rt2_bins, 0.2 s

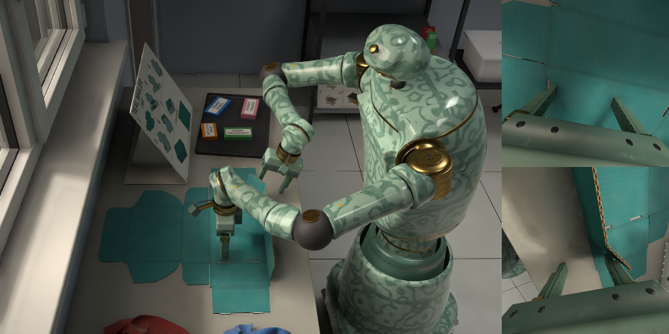R 440 -79 751, 34 -3 -94, 94 -7 34, 68. L 592 120 735, 1 0 -100, -6 -100 0, 100. Base. Camera 688 1274 1941, -11 -77 -63, -99 11 4

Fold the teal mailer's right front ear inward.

0 138 141 131 130 146 128 75 128 128 128 128 128 128 23 128 128 128
